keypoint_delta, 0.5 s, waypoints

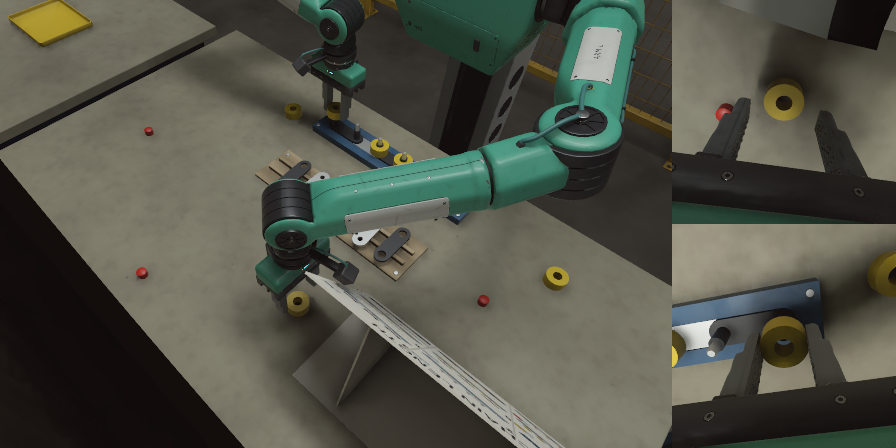R 15 677 829, -2 100 0, -73 -1 68, 38. L -50 689 380, 0 100 1, -68 1 -74, 58. Base. Camera 742, 2 80 60, 100 -2 0

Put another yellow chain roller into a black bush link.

R500505499493500506507500494 L501516500 B500500500
